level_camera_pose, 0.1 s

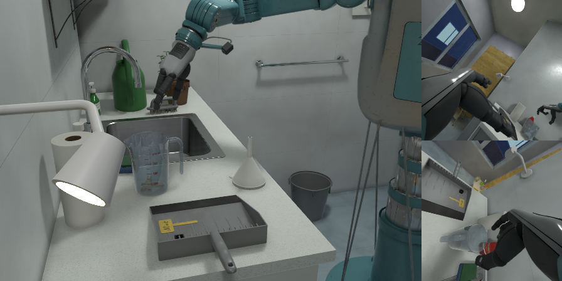R -108 236 874, -31 94 16, -42 2 -91, 47, tips 15 4 124, 15 89 124, 6 44 74. L 479 272 642, -92 0 39, 38 25 89, 96, tips 15 12 123, 21 -106 124, 4 -106 125. Camera 460, 0 36 93, 100 1 0
R473559468469594516458502409047t500500500i500500500m500500500 L620568411408500539538525589096t500500500i500500500m500500500

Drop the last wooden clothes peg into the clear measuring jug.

done
